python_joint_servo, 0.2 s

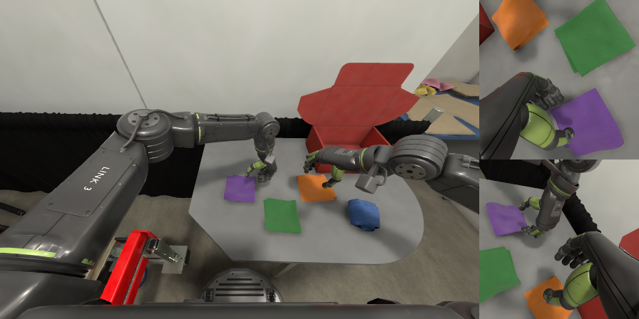R joints 41 80 -38 135 74 -57 18, 388 -238 963, 8 5 -100, 81 57 10, 50, tips 15 14 125, 21 79 125, 4 79 125, -13 80 122, -28 81 110. L joints 90 -2 -104 68 97 -73 -19, 459 -59 864, -2 54 -84, -2 84 54, 45, tips 15 -17 124, 21 -77 125, 4 -78 125, -13 -77 122, -27 -80 109. Torso joints 393. Base. Head 0 48. Camera 101 -3 1360, 67 0 -74, 0 -100 0
right.servo_j([0.712, 1.403, -0.664, 2.350, 1.298, -0.987, 0.319])
right.gripper.move(0.050)
right.move_thumb(0.015, 0.014, 0.125)
right.move_index(0.021, 0.079, 0.125)
right.move_middle(0.004, 0.079, 0.125)
right.move_ring(-0.013, 0.080, 0.122)
right.move_little(-0.028, 0.081, 0.110)
left.servo_j([1.576, -0.038, -1.813, 1.189, 1.699, -1.276, -0.333])
left.gripper.move(0.045)
left.move_thumb(0.015, -0.017, 0.124)
left.move_index(0.021, -0.077, 0.125)
left.move_middle(0.004, -0.078, 0.125)
left.move_ring(-0.013, -0.077, 0.122)
left.move_little(-0.027, -0.080, 0.109)
torso.move(0.393)
base.move(0.000, 0.000, 0.000)
head.move(-0.001, 0.837)

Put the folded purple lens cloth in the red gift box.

right.servo_j([0.716, 1.401, -0.662, 2.350, 1.302, -0.993, 0.319])
right.gripper.move(0.049)
right.move_thumb(0.015, 0.015, 0.125)
right.move_index(0.021, 0.078, 0.125)
right.move_little(-0.028, 0.082, 0.110)
left.servo_j([1.466, -0.085, -1.759, 1.118, 1.578, -1.328, -0.408])
left.gripper.move(0.046)
left.move_ring(-0.013, -0.078, 0.122)
torso.move(0.392)
